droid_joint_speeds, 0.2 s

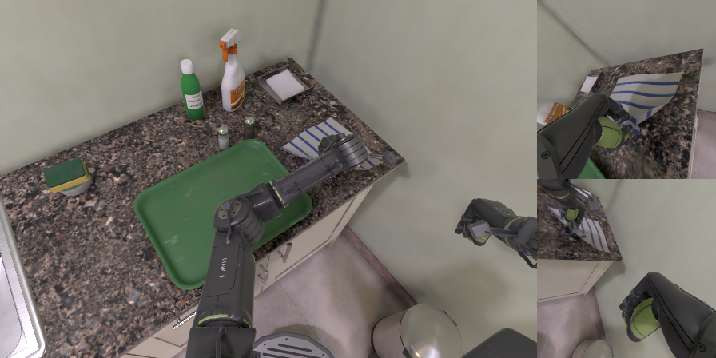R joints 100 67 -82 131 -109 84 -116, 425 -236 1082, 0 0 -100, 100 0 0, 0, tips 21 44 80, 17 47 124, 6 44 74, -10 40 66, -22 39 60. L joints 70 10 -61 72 32 -83 53, 637 34 970, 1 1 -100, -100 -5 -1, 0, tips 15 -46 121, 21 -59 125, 4 -55 124, -13 -53 122, -28 -54 109. Torso joints 435. Camera 83 191 1694, 54 3 -84, 16 -98 7

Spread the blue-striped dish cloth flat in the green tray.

[0.00, -0.01, 0.00, 0.00, 0.00, 0.01, 0.01, 1.00, 0.000, 0.000, 0.000, 0.000, 0.000, 0.000, 0.000, 0.000, 0.000, 0.000, 0.000, 0.000, 0.000, 0.000, 0.000, -0.14, 0.40, 0.08, 0.58, 0.21, 0.03, -0.27, 1.00, 0.000, 0.000, 0.000, 0.000, 0.000, 0.000, 0.000, 0.000, 0.000, 0.000, 0.000, 0.000, 0.000, 0.000, 0.000, 0.000]
